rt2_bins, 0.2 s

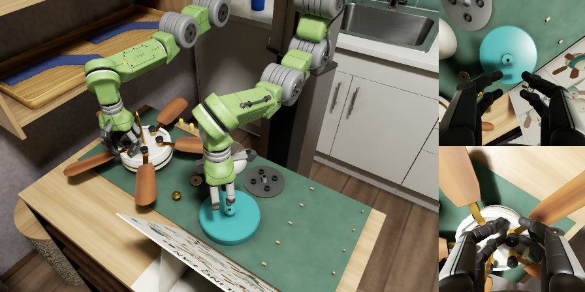R 642 6 109, 0 0 -100, 75 -66 0, 21, tips 19 -18 147, 18 19 147, -18 20 147, -18 -19 147. L 534 349 139, 0 0 -100, 40 92 0, 31, tips 19 23 146, 18 -23 147, -18 -24 147, -18 23 146. Base. Camera 812 760 786, -41 -59 -69, -81 59 -3

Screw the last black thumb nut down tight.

0 129 126 128 129 128 91 252 128 135 124 128 116 122 128 116 122 128 141 122 128 128 128 128 128 128 192 128 128 128 128 128 128 128 128 128 128 128 128 128 128 128
